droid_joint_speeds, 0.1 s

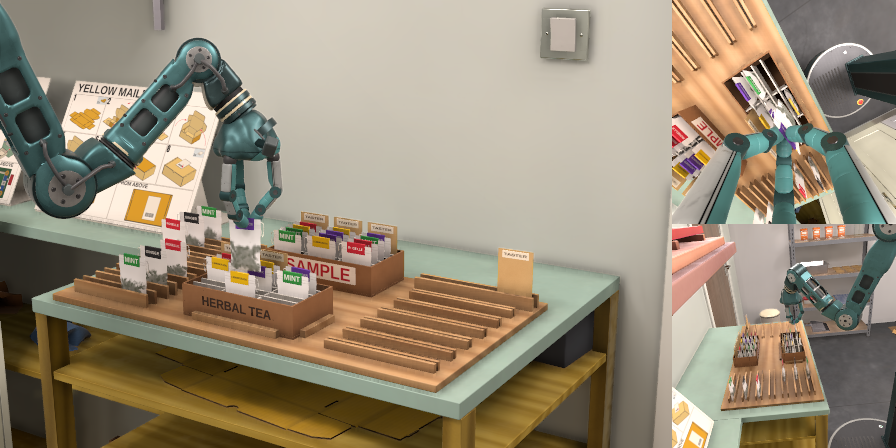R joints 29 14 120 -21 -99 -162, 394 -224 175, -5 -2 -100, -53 85 1, 0, tips 0 -8 152, 10 6 151, -5 3 153. Torso joints 718. Base. Camera -853 -1279 614, 78 56 -27, 58 -82 -1

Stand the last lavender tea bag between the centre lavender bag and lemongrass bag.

[0.01, -0.04, -0.08, 0.01, 0.10, 0.04, 1.00, 0.000, 0.000, 0.000, 0.000, 0.000, 0.000, 0.000, 0.000, 0.000, 0.000, 0.000, 0.000, 0.00]
